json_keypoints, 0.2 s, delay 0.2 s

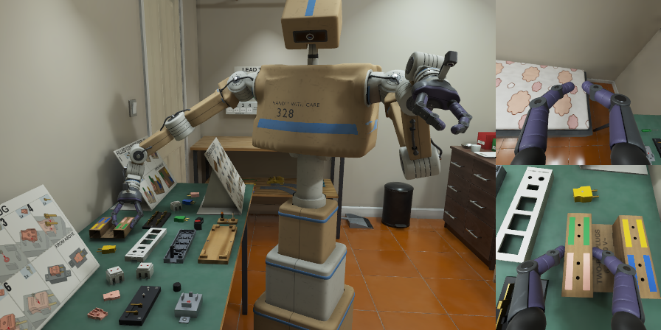R 388 -581 35, 61 32 -73, 47 -88 0, 36, tips 0 -26 146, 0 26 146. L 544 446 493, 86 27 -44, 40 -89 22, 11, tips 0 14 146, 0 -14 146. Base. Camera 1310 463 587, -85 -47 -24, -49 87 0
{"right": {"points": [315.1, -619.7, 121.8, 374.7, -556.2, 34.6, 400.9, -605.7, 34.4], "thumb": [0.0, -26.3, 145.7], "index": [0.0, 26.3, 146.2]}, "left": {"points": [441.5, 413.4, 545.7, 550.3, 432.5, 496.3, 537.9, 460.1, 489.5], "thumb": [0.0, 13.7, 145.7], "index": [0.0, -13.9, 146.2]}, "base": [0.0, 0.0, 0.000]}

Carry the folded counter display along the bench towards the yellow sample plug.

{"right": {"points": [315.1, -617.8, 112.7, 373.0, -551.3, 25.2, 402.8, -608.5, 25.2], "thumb": [0.0, -31.8, 145.8], "index": [0.0, 31.4, 146.5]}, "left": {"points": [441.4, 413.4, 545.8, 550.3, 432.4, 496.4, 537.9, 460.1, 489.5], "thumb": [0.0, 13.2, 145.5], "index": [0.0, -14.0, 146.1]}}
